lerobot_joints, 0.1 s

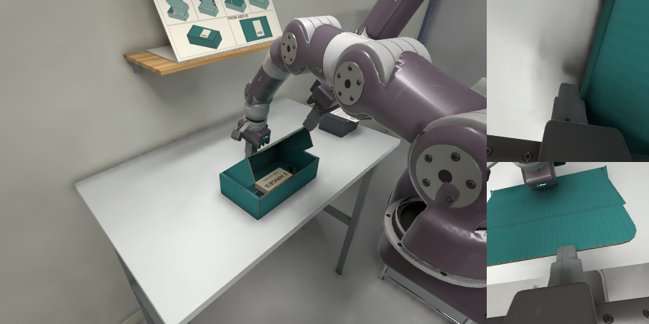R joints -32 9 28 119 94 -14 -65, 408 -33 1136, 45 1 -89, 1 -100 0, 0. L joints -21 77 -2 60 -6 38 -64, 592 -1 961, 15 1 -99, -99 -2 -15, 0. Torso joints 881. Base. Camera 57 512 1466, 61 -55 -58, -68 -74 -2
{"right_j1.pos": -32.0, "right_j2.pos": 8.8, "right_j3.pos": 27.9, "right_j4.pos": 118.9, "right_j5.pos": 93.9, "right_j6.pos": -13.5, "right_j7.pos": -65.2, "right_grip.pos": 0, "left_j1.pos": -21.0, "left_j2.pos": 76.8, "left_j3.pos": -1.9, "left_j4.pos": 59.7, "left_j5.pos": -5.6, "left_j6.pos": 37.7, "left_j7.pos": -63.8, "left_grip.pos": 0, "t1.pos": 881.2, "forward.pos": 0.0, "left.pos": 0.0, "turn_left.pos": 0.0}

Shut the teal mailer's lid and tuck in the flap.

{"right_j1.pos": -31.8, "right_j2.pos": 9.2, "right_j3.pos": 27.6, "right_j4.pos": 118.7, "right_j5.pos": 94.0, "right_j6.pos": -13.4, "right_j7.pos": -65.5, "right_grip.pos": 1, "left_j1.pos": -21.1, "left_j2.pos": 77.5, "left_j3.pos": -1.7, "left_j4.pos": 59.4, "left_j5.pos": -5.3, "left_j6.pos": 37.4, "left_j7.pos": -63.6, "left_grip.pos": 4, "t1.pos": 880.6, "forward.pos": 0.0, "left.pos": 0.0, "turn_left.pos": 0.0}
